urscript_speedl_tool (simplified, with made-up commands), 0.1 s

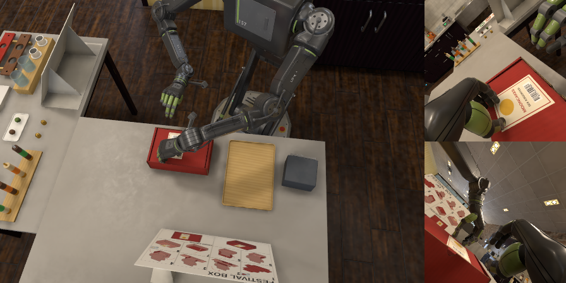R -213 1105 661, -33 45 -83, -2 -88 -47, 27, tips 15 26 125, 23 68 126, 6 68 126, -10 40 66, -21 39 60. L -200 1138 499, 2 100 0, 99 -2 -14, 30, tips 15 -25 124, 21 -69 125, 4 -70 125, -12 -70 122, -28 -73 109. Base. Camera 2011, -3 90 43, 100 4 0

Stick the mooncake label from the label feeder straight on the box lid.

right: speedl(in_tool([-0.103, 0.024, -0.014, 0.00, 0.00, 0.00]), a=5)
right: rq_move(164)
right: set_thumb([0.000, -0.012, 0.000])
right: set_index([0.000, 0.000, 0.000])
right: set_middle([0.000, 0.000, 0.000])
right: set_ring([0.000, 0.000, 0.000])
right: set_little([0.000, 0.000, 0.000])
left: speedl(in_tool([0.106, 0.009, 0.004, 0.00, 0.00, 0.00]), a=5)
left: rq_move(173)
left: set_thumb([0.000, 0.000, 0.000])
left: set_index([0.000, 0.000, 0.000])
left: set_middle([0.000, 0.000, 0.000])
left: set_ring([0.000, 0.000, 0.000])
left: set_little([0.000, 0.000, 0.000])
set_base([0.000, 0.000, 0.00])
